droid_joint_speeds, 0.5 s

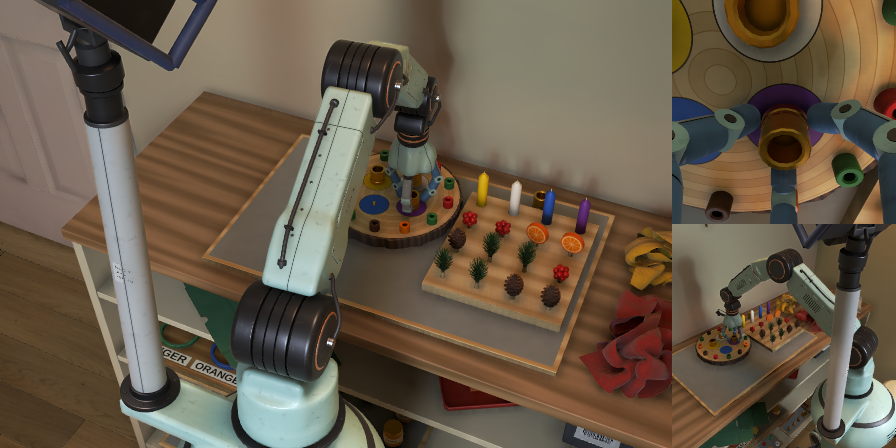R joints -6 46 81 -1 46 115, 577 68 60, 1 1 -100, -31 -95 -1, 36, tips 0 -26 146, 23 12 147, -22 13 146. Torso joints 296. Base. Camera -690 -456 1258, 64 35 -68, 45 -89 -4

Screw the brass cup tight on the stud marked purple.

[0.00, 0.00, 0.00, -0.01, 0.01, -2.08, 0.74, 0.000, 0.000, 0.000, 0.000, 0.000, 0.000, 0.000, 0.000, 0.000, 0.000, 0.000, 0.000, 0.000]
